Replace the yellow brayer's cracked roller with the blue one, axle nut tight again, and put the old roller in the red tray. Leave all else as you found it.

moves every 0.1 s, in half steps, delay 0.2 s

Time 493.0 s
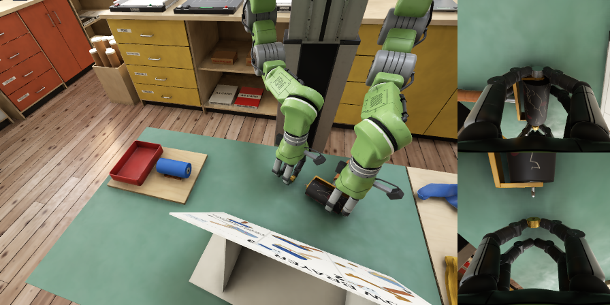C547 R535643358500600499432499427016t518485647i518516647m482507643r482493643e526587435 L567641330500600500431500428014t519521645i518490646m482461646r482535646e604584398

R500504502i499485494m500495498r500505498
Rt501511495i499484493m500494497r500506497
Ri499484494
Ri499484494m500495498r500505498
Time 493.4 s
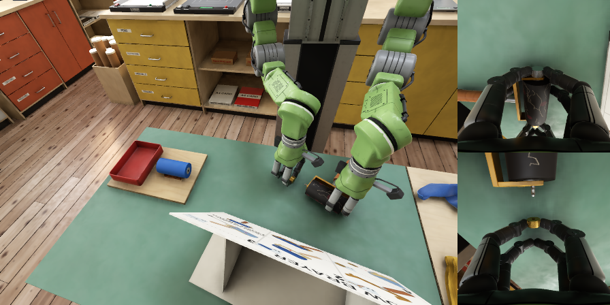C547 R534645358500600500432500427015t518485647i518516646m482506643r482494643e526588435 L567640330500600500431500428014t519521645i518491646m482461646r482535646e604584398

Rt500512495i499483493m500494497r500506497
Rt500508497i499488496m500496498r500504498
Rt500502499i500497499m500499499r500501499
Rt500499500i500501500m500501500r500499500
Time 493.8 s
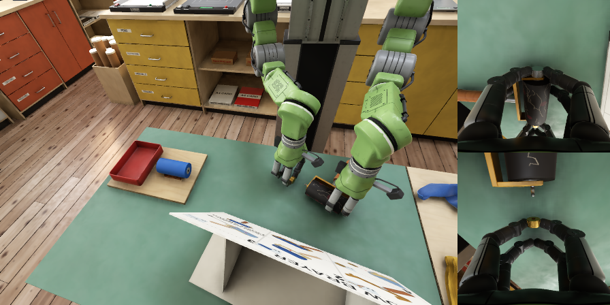C547 R534645358500600500432500427015t519485646i518516646m482506643r482494643e526588435 L567640330500600500431500428014t519521645i518491646m482461646r482535646e604584398

Rt500499500i500501500m500502500r500498500
Rt500498500i500502500m500502500r500498500
Rt500498500i500502500m500503500r500497500
Rt500493500i500507500m500510502r500490502
Rt500488500i500512500m500517503r500483503
